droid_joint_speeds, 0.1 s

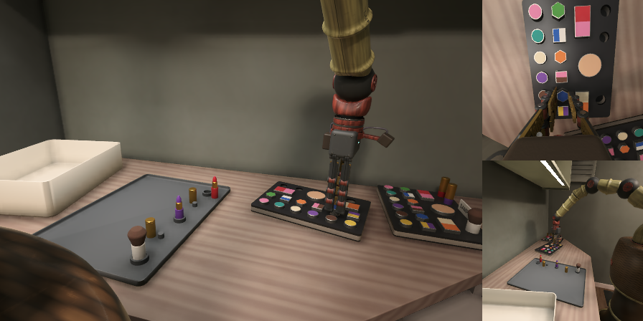R joints 14 55 17 63 0 45 -97, 743 -181 51, 0 0 -100, 99 -14 0, 24. Torso joints 365. Base. Camera 80 -189 350, 89 34 -31, 37 -93 2

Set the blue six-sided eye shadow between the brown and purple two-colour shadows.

[0.00, 0.02, 0.01, 0.00, 0.00, -0.03, 0.00, 0.87, 0.000, 0.000, 0.000, 0.00]
